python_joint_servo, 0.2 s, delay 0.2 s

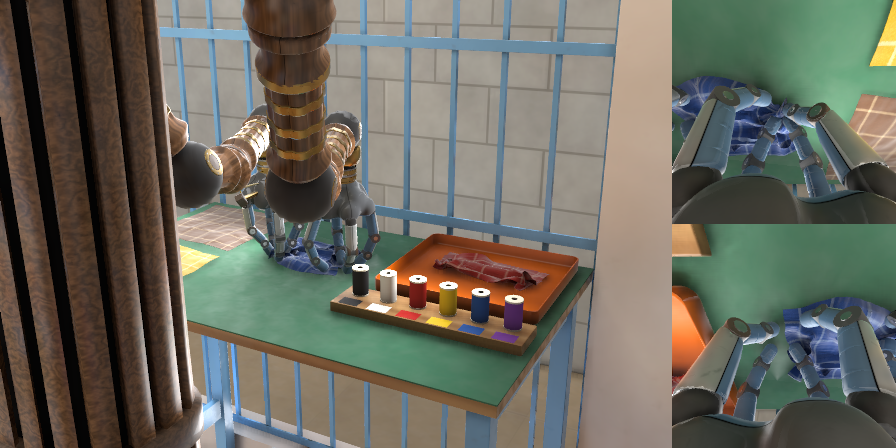R joints -36 26 14 70 -7 -95 -23, 659 45 -1, 0 0 -100, 70 71 0, 29, tips 0 -23 180, 45 -1 178, -1 25 179, -29 0 179. L joints -51 29 72 86 -27 -94 -66, 652 221 0, 1 0 -100, -71 70 -1, 10, tips 0 11 180, 38 0 179, 0 -19 182, -11 0 181. Torso joints 515. Base. Camera -643 -751 618, 80 50 -33, 52 -85 -2
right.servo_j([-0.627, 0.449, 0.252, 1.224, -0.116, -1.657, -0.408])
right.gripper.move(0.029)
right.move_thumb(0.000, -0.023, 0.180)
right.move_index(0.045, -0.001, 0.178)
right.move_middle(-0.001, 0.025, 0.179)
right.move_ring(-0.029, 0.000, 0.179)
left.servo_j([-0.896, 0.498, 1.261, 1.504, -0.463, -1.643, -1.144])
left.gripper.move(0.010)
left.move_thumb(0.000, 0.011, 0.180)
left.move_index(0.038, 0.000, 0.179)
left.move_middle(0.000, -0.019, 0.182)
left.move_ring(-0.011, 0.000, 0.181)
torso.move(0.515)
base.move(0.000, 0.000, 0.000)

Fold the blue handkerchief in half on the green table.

right.servo_j([-0.633, 0.453, 0.251, 1.210, -0.112, -1.644, -0.399])
right.gripper.move(0.011)
right.move_thumb(0.000, -0.013, 0.179)
right.move_index(0.046, 0.000, 0.179)
right.move_middle(0.000, 0.016, 0.179)
right.move_ring(-0.021, 0.000, 0.179)
left.servo_j([-0.890, 0.498, 1.259, 1.493, -0.471, -1.640, -1.143])
left.gripper.move(0.000)
left.move_thumb(0.000, -0.002, 0.177)
left.move_index(0.030, 0.000, 0.176)
left.move_middle(0.000, -0.003, 0.175)
left.move_ring(0.004, 0.000, 0.177)
torso.move(0.514)
